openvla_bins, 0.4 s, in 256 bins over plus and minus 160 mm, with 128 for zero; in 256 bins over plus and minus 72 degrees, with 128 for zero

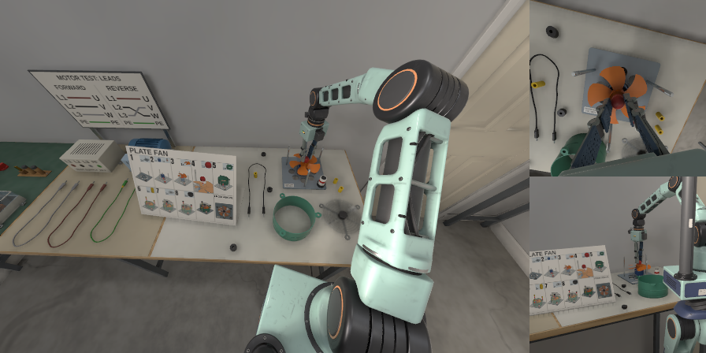R 194 -95 823, -1 62 78, 90 -34 27, 28. Base. Camera 710, 0 -62 -79

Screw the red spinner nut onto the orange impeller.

128 129 128 127 120 118 79 128 128 128
